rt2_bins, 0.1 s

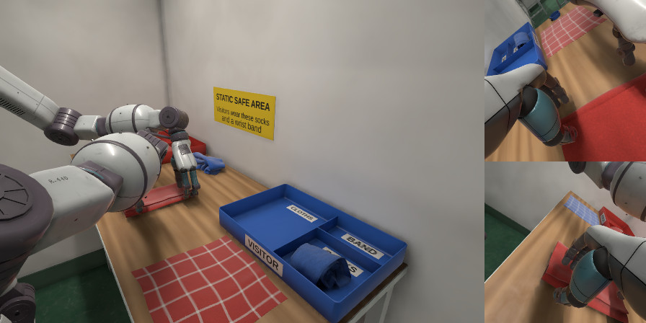R 446 -77 47, 0 10 -99, -2 99 10, 51, tips 21 22 153, 30 93 154, 6 94 154. L 614 -76 46, 0 10 -99, -1 99 10, 51, tips 21 -22 153, 30 -94 155, 6 -94 154. Base. Camera 298 -887 477, 54 76 -36, 82 -57 1

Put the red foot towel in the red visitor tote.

0 129 130 126 131 129 128 147 128 128 128 128 128 128 128 128 128 127 130 126 131 128 128 144 128 128 128 128 128 128 128 128 128 128 128 128
